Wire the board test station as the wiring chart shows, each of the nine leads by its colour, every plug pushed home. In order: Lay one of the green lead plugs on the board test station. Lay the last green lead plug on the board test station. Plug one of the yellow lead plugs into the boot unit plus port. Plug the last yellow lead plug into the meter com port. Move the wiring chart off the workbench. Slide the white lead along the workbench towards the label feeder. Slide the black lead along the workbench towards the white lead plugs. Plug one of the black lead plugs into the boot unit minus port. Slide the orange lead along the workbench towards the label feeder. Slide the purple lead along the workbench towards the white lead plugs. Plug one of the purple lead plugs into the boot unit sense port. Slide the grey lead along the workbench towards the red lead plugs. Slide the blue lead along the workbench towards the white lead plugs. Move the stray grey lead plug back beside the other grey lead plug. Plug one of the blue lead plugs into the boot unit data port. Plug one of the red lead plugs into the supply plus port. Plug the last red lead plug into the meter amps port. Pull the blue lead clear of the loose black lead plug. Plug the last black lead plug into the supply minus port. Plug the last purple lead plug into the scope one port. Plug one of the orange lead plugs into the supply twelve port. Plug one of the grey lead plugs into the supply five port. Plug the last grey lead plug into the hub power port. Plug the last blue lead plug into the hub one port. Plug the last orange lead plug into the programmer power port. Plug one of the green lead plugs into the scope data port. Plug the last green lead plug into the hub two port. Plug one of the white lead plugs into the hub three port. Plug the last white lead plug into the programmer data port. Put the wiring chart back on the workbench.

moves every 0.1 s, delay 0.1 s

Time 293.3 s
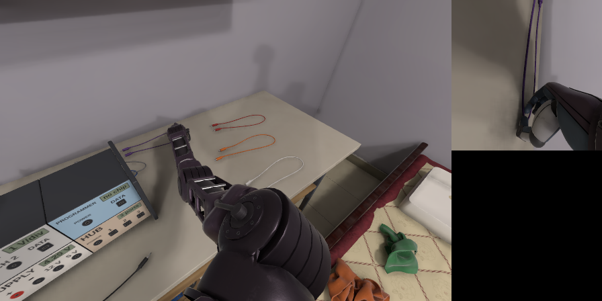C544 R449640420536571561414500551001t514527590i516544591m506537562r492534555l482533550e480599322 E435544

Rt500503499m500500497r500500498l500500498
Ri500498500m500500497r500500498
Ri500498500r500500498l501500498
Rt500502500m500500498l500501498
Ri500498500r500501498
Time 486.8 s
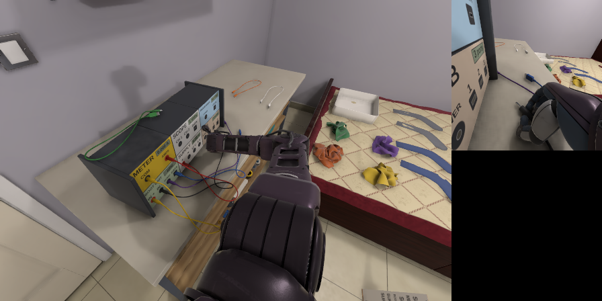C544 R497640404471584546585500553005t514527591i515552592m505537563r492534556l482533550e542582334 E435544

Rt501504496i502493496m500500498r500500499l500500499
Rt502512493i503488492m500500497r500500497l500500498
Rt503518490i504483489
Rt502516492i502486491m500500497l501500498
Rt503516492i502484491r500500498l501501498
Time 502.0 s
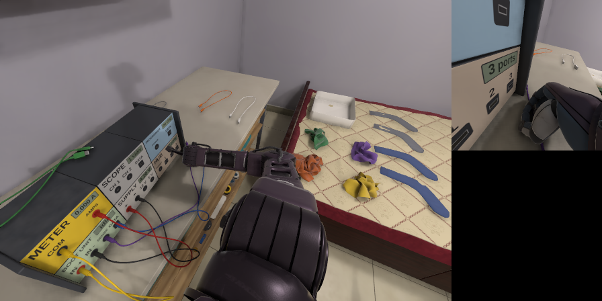C544 R457641383452586515530500595000t515533590i516542592m505537557r491534551l482534547e535594331 E435544

R502500501t503519488i504483486m500500497r500500498l500501498
R507500505500498500500r500500498
R513500510500496500500r500501498l501501498
R517500513500494500500m500500498r500501498l500501498
R519500515500493500500m500501498
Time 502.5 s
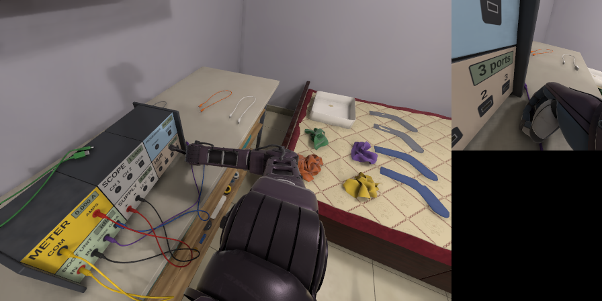C544 R461641385451586513527500596000t515535590i516541591m506537555r492535549l482535544e539590332 E435544

R520500518500491499500i504483486r500501498l500500499
R520500521500490500500
R519500524501490500500
R518500526501490500500
R516500526500491500500
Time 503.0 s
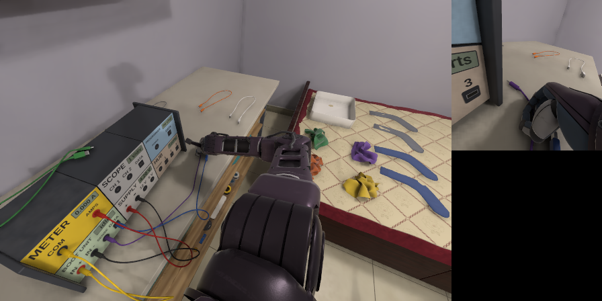C544 R470641395450587506511500599000t515535590i516541591m506538553r492536547l482535543e543579335 E435544

R514500522500493500500
R508500513
hold
R500500500
hold
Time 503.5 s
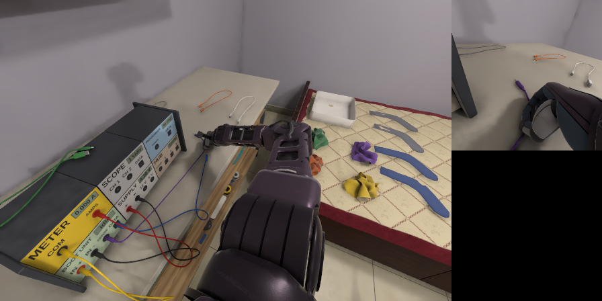C544 R475641402450587502503500600000t514535590i516541591m506538553r492536547l482535543e542575337 E435544

hold
R500499499t502515490i503487488m500499501r500500501l500500501
R499497499500499500500t501503497i501500496m500500502r500499503l501499503
R500494499t500489500i498514500m500497506r500498507l501498505
R499489499t500486501i498517500m500498507r500499504l501498506
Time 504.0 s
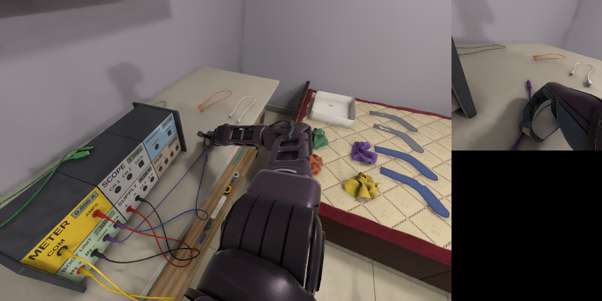C544 R475640402450587502503500600000t515535589i516542591m506538554r492536548l482535544e542575337 E435544

R500483499t499486503i498515502m500499507l500499504
R500476499t499491502i498508501r500500502l500499502
R499479498t499496500i499503500l500500501
hold
Rr500500501
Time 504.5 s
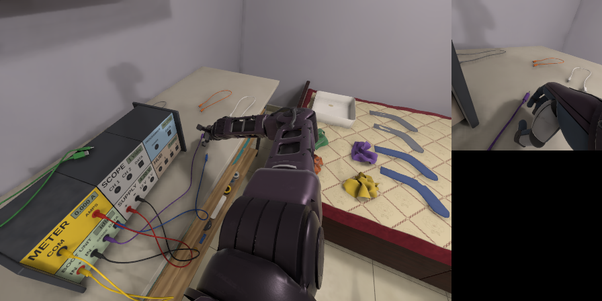C544 R475632402450587501503500600016t514519591i514560592m506536562r492534554l482532550e543566339 E435544

R500499499r500500501
hold
Rr500499501
R500499499
Rt501501500i500499500
R500496502500506500500t501502500i501498500
R501491506500515501500t501509497i501492497m500500498r500500498l500500499e500509498
R501487509501524501500t500503499i500497499m500501500r500501500l501500500e497516498
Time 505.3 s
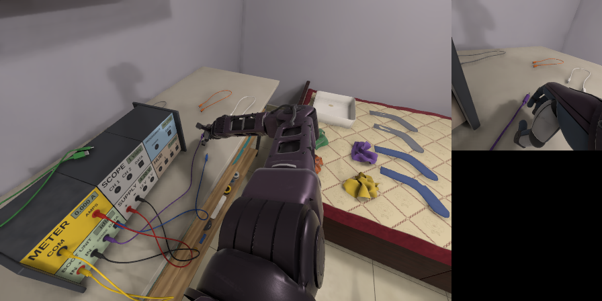C544 R475631403450587502505500600015t514520590i514559591m506536562r492534555l482533550e543566339 E435544

R501485511501529502500t501509497i501491497m500500498r500501498l500500499
R500485512501531502500t500499501i500499501m500500501r500500501l500500501
R500486512501531502500t501506499i501493498m500500499r500500498l500500499
R500493511501531501500t500496502i499505502m500500502r500500501l500500501
R500501511501531501500r500500501
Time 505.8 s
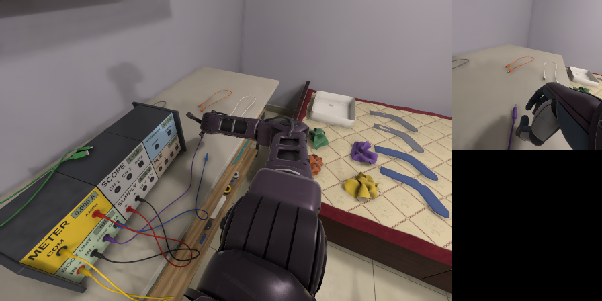C544 R475624409454585526550500587004t515527589i515551590m506536561r492534554l482533550e538576338 E435544

R499512508501526500500
R498522503501518500500
R499522499501510500500
R500512498
R500503499
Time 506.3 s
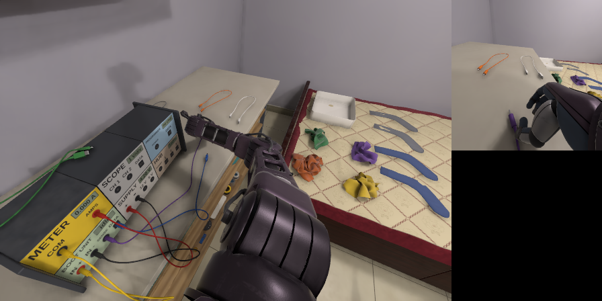C544 R476631413466584542578500562010t515524590i514556591m506536563r492534555l482533550e524589336 E435544

hold
hold
R494505507
R489511514
R488515513
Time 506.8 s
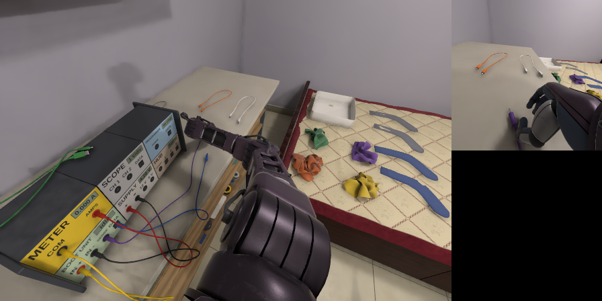C544 R475632414466584543578500562010t515524590i514556591m506536563r492534555l482533550e523590336 E435544

R492516508
R497514503
R499511500
R500507498
hold
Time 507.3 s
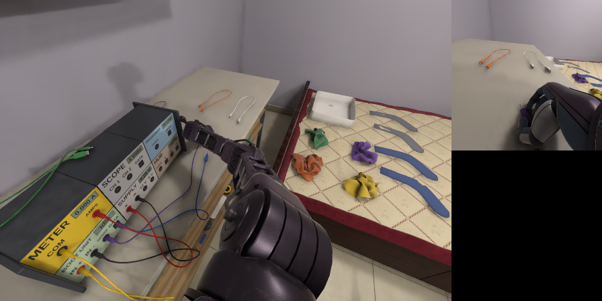C544 R472640418466584542578500562010t515524590i514556591m506536563r492534555l482533550e513593335 E435544

hold
hold
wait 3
R501498499
hold
hold
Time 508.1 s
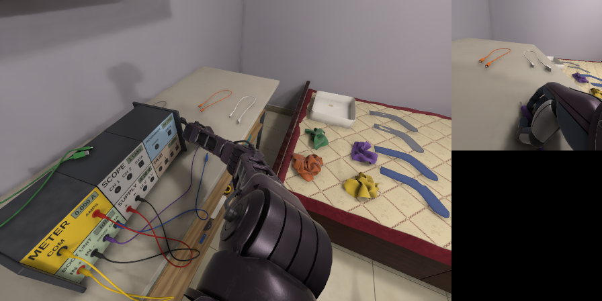C544 R472640418466584542578500562010t515524590i514556591m506536563r492534555l482533550e514593335 E435544

hold
R501499499t500503500i500497500
R502499500t500505500i501496500
Ri501496500
R501499499i501496500
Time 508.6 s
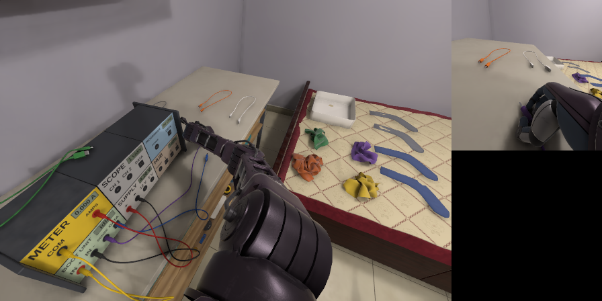C544 R472640418466584542578500562007t515526590i515554591m506536563r492534555l482533550e514593335 E435544

Ri500496500
Rt500499500i500496500
Rt500500499i500497499m500500499
Rt501508495i502492495m500500498r500500498l500500498
Rt501512493i502490493m500500497l501500498
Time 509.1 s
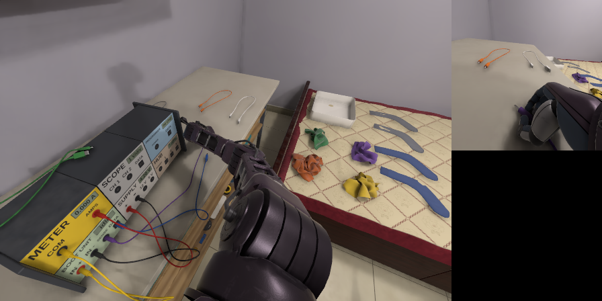C544 R473640418466584542578500562003t515527590i515549592m506536562r492534555l482533550e514593335 E435544

Rt501506497i501496497m500500497r500500497
Rt501508497i501493497m500500497l501501498
Rm500500497r500500498
Rt501508497i501492497r500500498l500500498
Rt502509496i502491496m500500497r500500498l500500498
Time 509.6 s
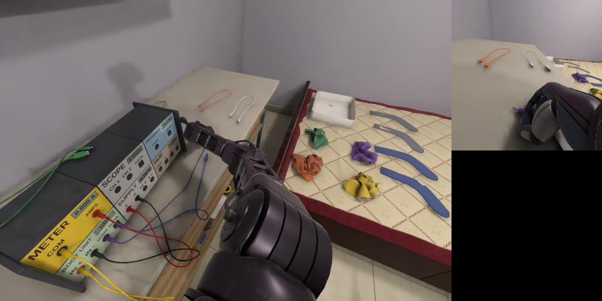C544 R473640418466584542578500562001t514529589i515548591m506536558r492534552l483534547e514593335 E435544

Rt502510495i502490495r500500498
R506491495500499501500t502511495m500500497r500500498l500500498
R515475488499497503500t501512495i501489494r500500498e539484505
R516463477496492506500t502513494i502488493m500501498l500501498
R507460466493487509500t502514492i501486491r499501498
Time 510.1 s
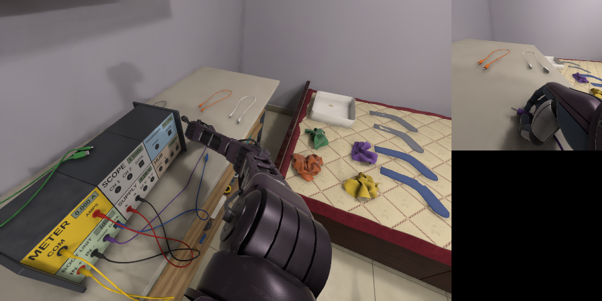C544 R475636417464584542578502563000t515530590i517548592m506536554r492534549l482533545e521591335 E435544

R494464458490483511500t503516490i501485489
R486468455488481512500t503518489i503483488l500501499
R482470455487480511500i503482487r500501499
R480472455486479511500i504483487
R479473456485479511500t504518488r500501500
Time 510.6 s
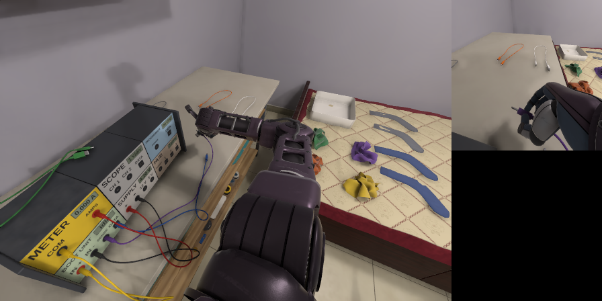C544 R471618395441579513553527580000t514530590i516547592m506537553r491535547l482535543e545574336 E435544

R479474456484479510500
R480474456484479509500e505497498
R479474455484479507500e503489502
R479474455485481506500e498487505
R479474455486482505500e496483507
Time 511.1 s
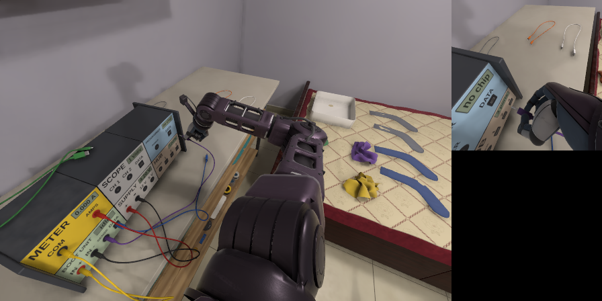C544 R462607375432569475522551583000t514530590i516547592m506537553r491536547l482535543e547573335 E435544

R483479464489487503500e497482506
R491488480493492502500e498488504
R497496493
hold
R499499499500500500500
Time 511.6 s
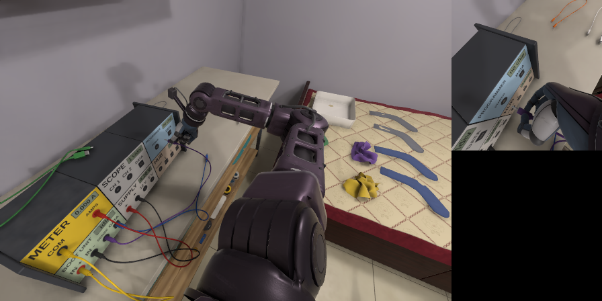C544 R456598360435560453504564577000t515530590i516547592m506537553r491536547l482535543e546567337 E435544

hold
hold
R500500499
hold
B500503499
B502512496
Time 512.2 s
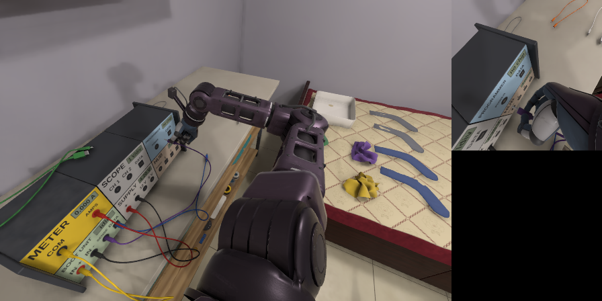C544 R456598360435560453504564577000t515530590i516547592m506537553r491536547l482535543e546567337 E435544

B504525491
B505537486
B506548482
B508556480
B509562478
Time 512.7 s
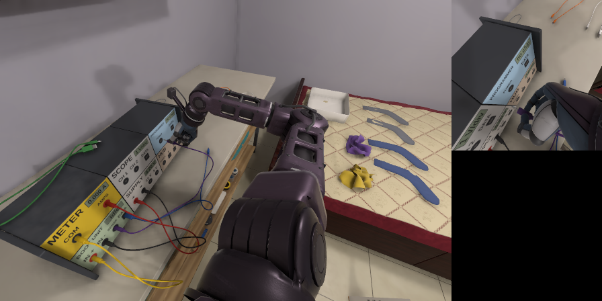C544 R456598360435560453504564577000t515530590i516548592m506537553r491536547l482535543e546567337 E435544

B510563477
B510563477
B509560478
B508553480
B506545484
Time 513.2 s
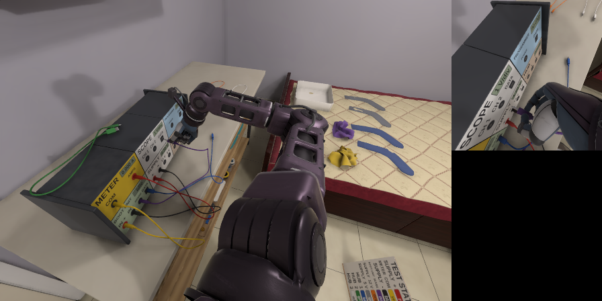C544 R456598361435560453505564577000t515530590i516548592m506537553r491536547l482535543e546567335 E435544

B505534488
B503521492
hold
hold
hold
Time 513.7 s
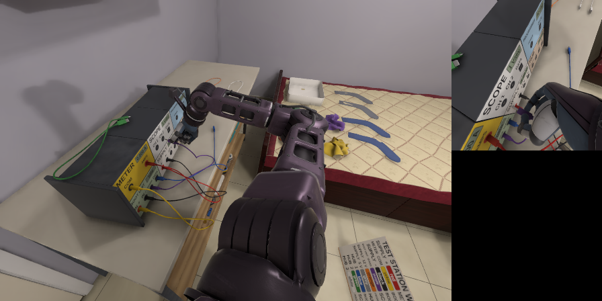C544 R457598361435560453505564577000t515530590i516548592m506537553r491536547l482535543e547567338 E435545

hold
hold
hold
hold
hold
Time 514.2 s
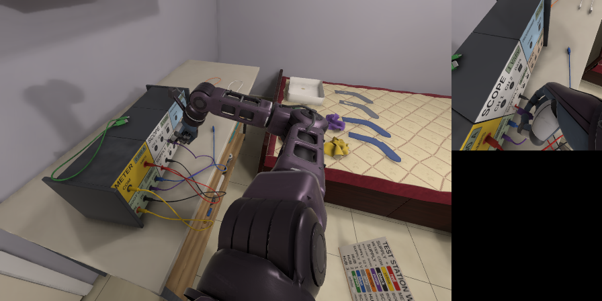C544 R456598360435560453505564577000t515530590i516548592m506537553r491536547l482535543e546567337 E435544

R493509497
R487518495
R485521496
R488517499500501500500
R493510500
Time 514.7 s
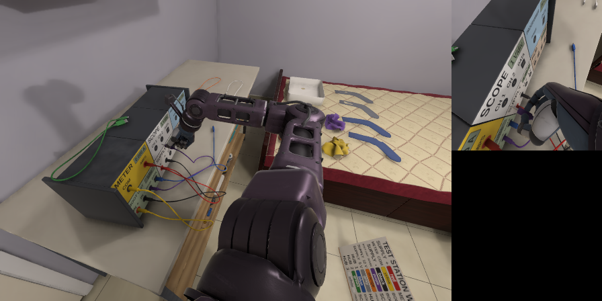C544 R452605359436560453504564577000t515530590i516547592m506537553r491536547l482535543e543562339 E435544

hold
hold
hold
R498499500500498494500
R497499500499495489500
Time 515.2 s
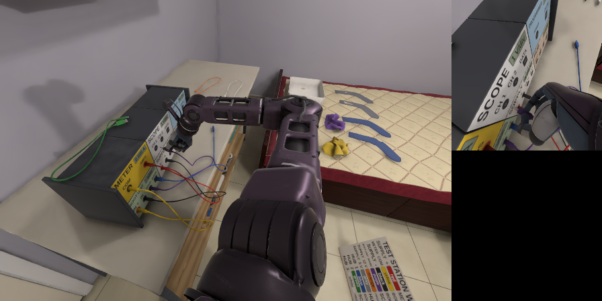C544 R451607360435560454505564576000t515530590i516547592m506537553r491536547l482535543e543561340 E435544

R496498501499494486500
R496499500499494487500
hold
R499499499500498497500
R500499500500500499500
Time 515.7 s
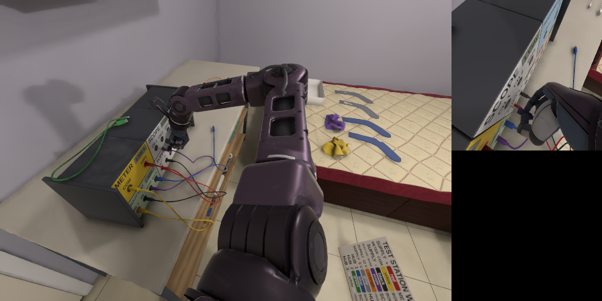C544 R450607360451570448510564576000t515530590i516547592m506537553r491536547l482535543e532544344 E435544

R500499499
Rt503518489i504483486
hold
hold
R497499500
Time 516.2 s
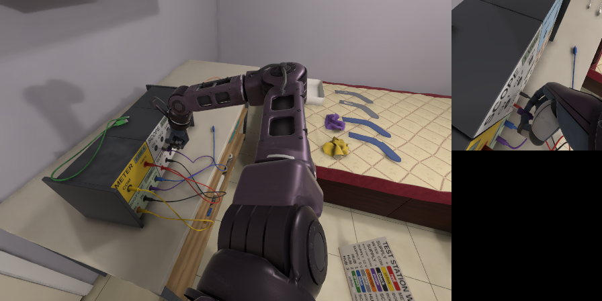C544 R450607360452570448511564576000t515530590i515547592m506537553r491536547l482535543e531543344 E435544

R495499500
R494499500
R495500499
R496500500
R497500500
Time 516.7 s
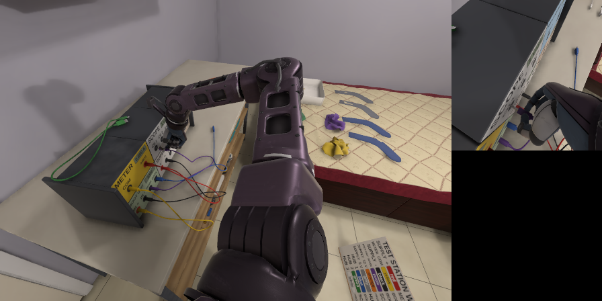C544 R448607360452570448511564576000t515530590i515547592m506537553r491536547l482535543e529541344 E435544

R497499500500501500500
R496499499500502500500
R497500499500502500500
hold
hold
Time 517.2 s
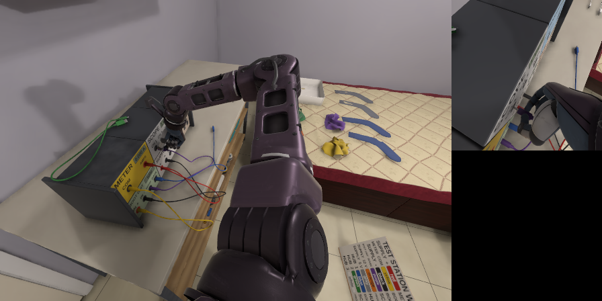C544 R447607360451570449512564576000t515530590i515547592m506537553r491536547l482535543e527540344 E435544

R498499500500501500500
R496499500500504499500
R494499501500507498500
R492500500500509498500
R492500500500510499500
R492499500500509499500
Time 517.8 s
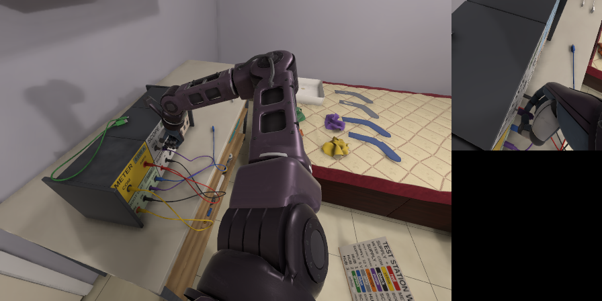C544 R445607361448571452519564574000t514530590i515547592m506537553r491536547l482535543e524538344 E435544

R491499501
R489500501t506517490
R488499501
R488499501
R491499500
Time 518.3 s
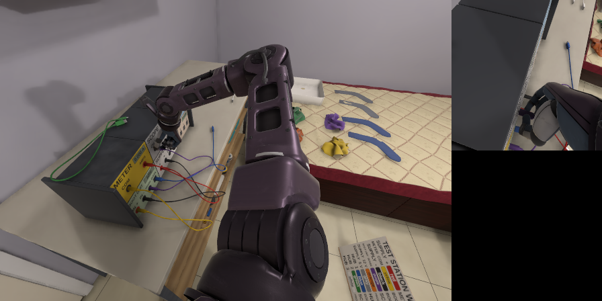C544 R442606361446572456526564573000t512530590i515548592m506537553r491536547l482535543e520536344 E435544

R492499500501501501500
hold
Rt505518489i504482487
hold
R490499500
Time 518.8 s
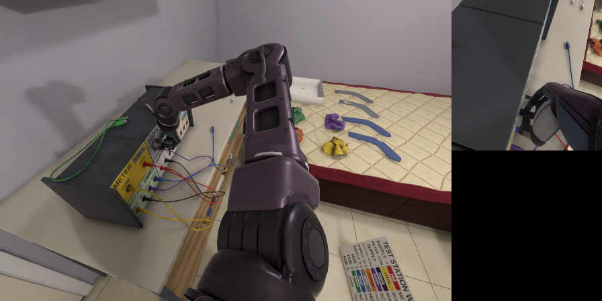C544 R442606361445572457526563573000t512530589i515548592m506537553r491536547l482535543e520535344 E435544

R488498500500500501500
R487498501500500502500
R487498501
R487498500
R497501500500500500500
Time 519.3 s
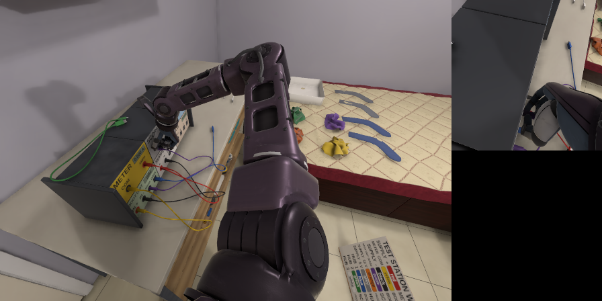C544 R440606361444571457526564572000t510531589i515549592m506537553r491536547l482535543e518535344 E435544

R498500500
hold
hold
R496500499
hold
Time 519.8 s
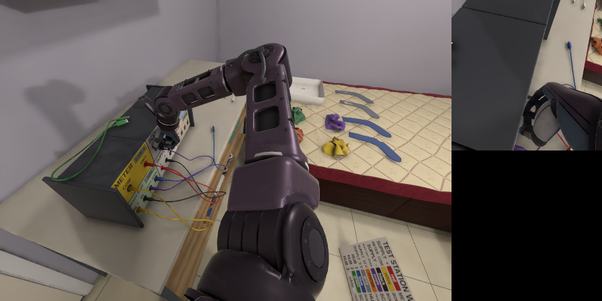C544 R442606361444571457526564572000t510531589i515548592m506537553r491536547l482535543e520535344 E435544

hold
R497499499t504510495i502489493
R499499499t500501500i500499500
Rt500498500i500502500
Rt499496500i499504500
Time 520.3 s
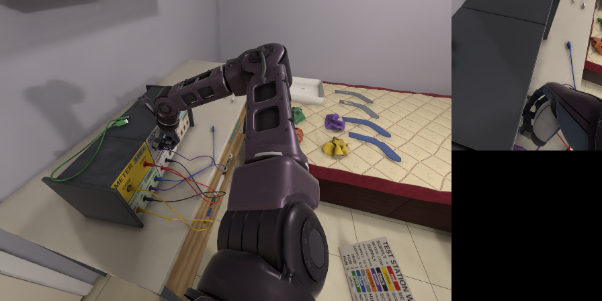C544 R442606361444571457526564572000t511531589i516549593m506537553r491536547l482535543e521535344 E435544

Rt500491500i498509499m500500502r500500501l500500501
Rt502492501i498509499m500500505r500500503l500499503
Rt503495501r500499503l501497504
Rt503498501i500501500m500500505r500498505l500499503
Rt503499501m500500504r500499503
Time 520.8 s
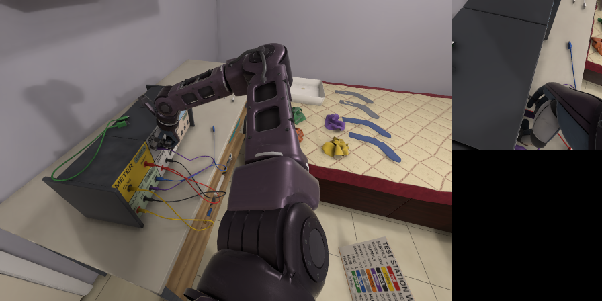C544 R442606361444571457526564572013t512522590i514559592m506537557r492535550l482533546e521535344 E435544

Ri500498500m500499504r500500503l500500501
R500500499t503499501r500500502l500500501
R500500499501500500500l500500501
Rt503500500r500500502l500500501
Rt503500500m499500501l501500501
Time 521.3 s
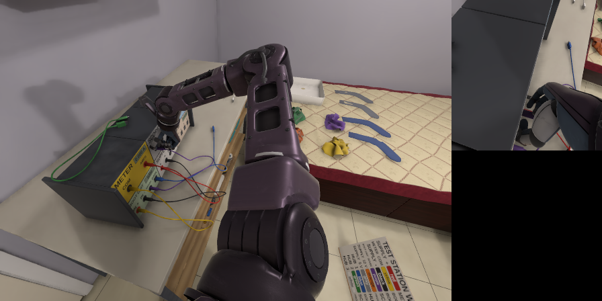C544 R442606361444571458526564572013t513522591i514557592m506536562r492534554l481533548e521536344 E435544

Rr500500501l501500501
R506494502t501502499i500498499l501499502
R519484508t501505498i501495498m500500499r500500499l500499500
R533478509t500508497i501493497m500500497r500500497l500500498
R542481504t500507498i501493498l501500498
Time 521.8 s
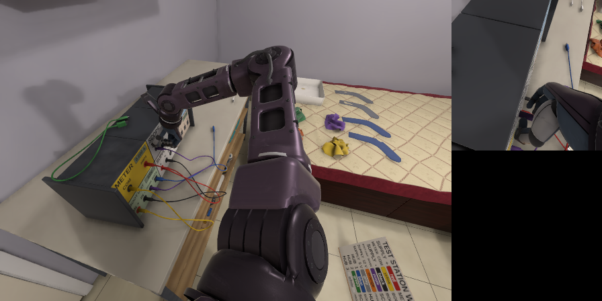C544 R447602363444571458526563573008t515525589i515554590m505536562r492534555l482533549e531540343 E435544

R539489497499499500500t500497502i500503502m500501502r500500501l500500501e542574490
R533496494i499505502m500500502r500500502e530555488
R531500495500500499500i499505502e526525487
R525500495m500500501r500500501l500500501e522507489
R515499497e514502493
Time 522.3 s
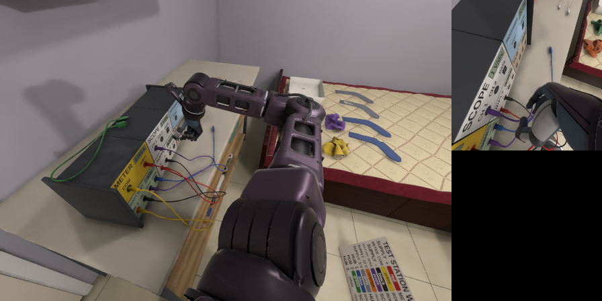C544 R463598363443570457525564573009t515524591i515556591m505536562r492534555l482533549e545561339 E435544

hold
R500500499
hold
hold
hold
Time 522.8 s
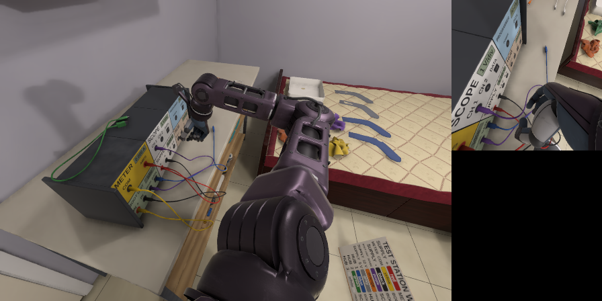C544 R467598362443571458525564573010t515523591i514556592m505536562r492534555l482533550e548562337 E435544

hold
R499500499
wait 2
R499499499
B500497501
B500491502
B500483504
B501475505
B501467507
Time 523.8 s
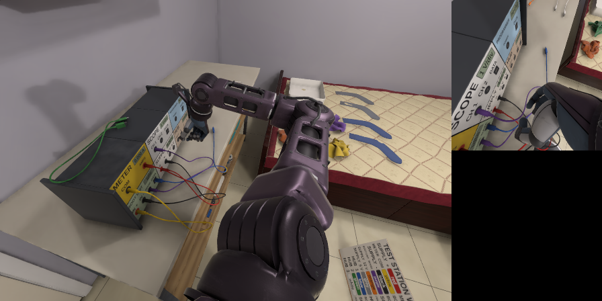C544 R467598363444571458525564573010t515523591i514556592m505536562r492534555l482533550e548562338 E435545

B501461509
B502456511
B502450512
B502446512
B502443513
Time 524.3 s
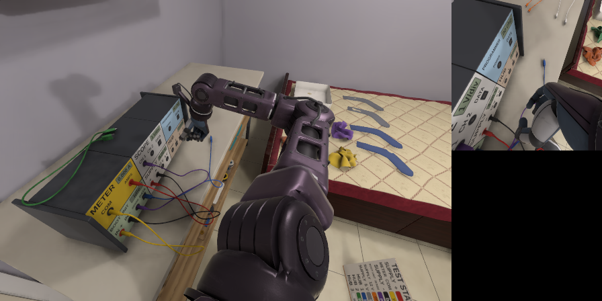C544 R467598363444571458525564573010t515523591i514556592m505536562r492534555l482533550e548562338 E435544

B502442513
B502441514
B502441514
B502442513
B502445512
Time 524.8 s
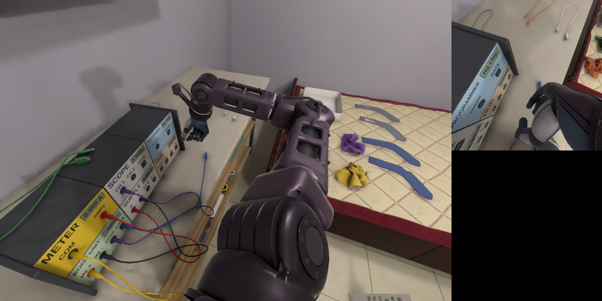C544 R466598363444571458525564573010t515523591i514556592m505536562r492534555l482533550e548562338 E435544

B502449512
B502453511
B501458510
B501464508
B501470507
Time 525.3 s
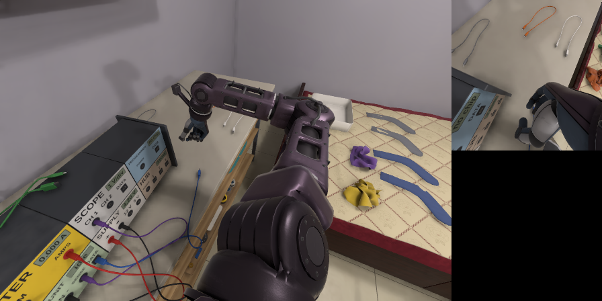C544 R466598362444571457525564573010t515523591i514556592m505536562r492534555l482533550e547561337 E435544

B501478505
B500486503
B500494501
B499496501
B499491503
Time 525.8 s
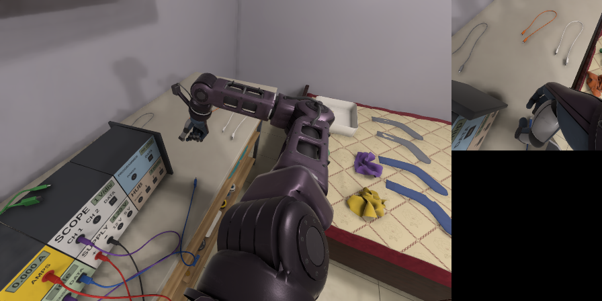C544 R466598362444571457525564573010t515523591i514556592m505536562r492534555l482533550e548561337 E435544

B497482505
B496474506
B495467508
B495461510
B494455511
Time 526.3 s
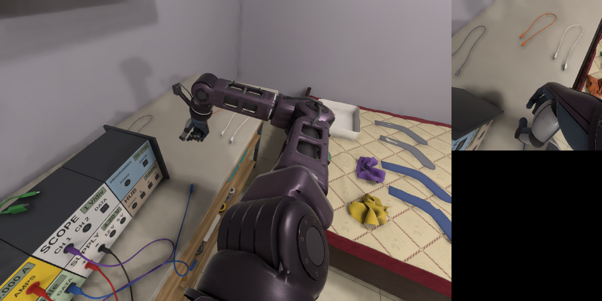C544 R467598363443571457525564573010t515523591i514556592m505536562r492534555l482533550e548562340 E435544

R499500499 B493451512
B492447513
B492443514
B492441515
B491440515
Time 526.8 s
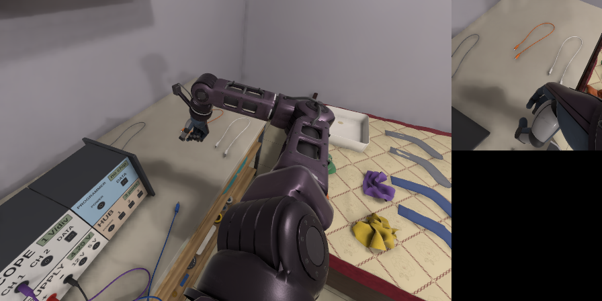C544 R466598363443571458525564573010t515523591i514556592m505536562r492534555l482533550e548562338 E435544

B491440515
B492442514
B492444514
B493447513
B493452512
